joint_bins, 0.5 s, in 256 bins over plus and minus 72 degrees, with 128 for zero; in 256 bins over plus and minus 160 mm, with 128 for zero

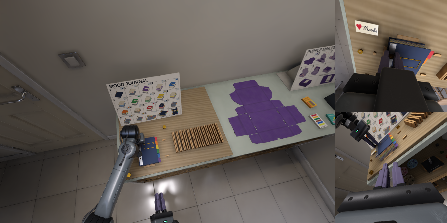R joints -24 7 -78 76 69 15 -135, 173 45 870, 94 20 -26, 5 -87 -48, 13. L joints 2 1 -15 93 16 -95 12, 436 172 870, 0 1 -100, 21 -98 -1, 15. Torso joints 574. Base. Head 0 62. Camera 224 0 1689, 47 0 -88, 0 -100 0

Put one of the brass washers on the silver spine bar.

128 128 128 128 128 128 128 35 128 128 128 128 128 128 128 83 128 128 128 128 128 128
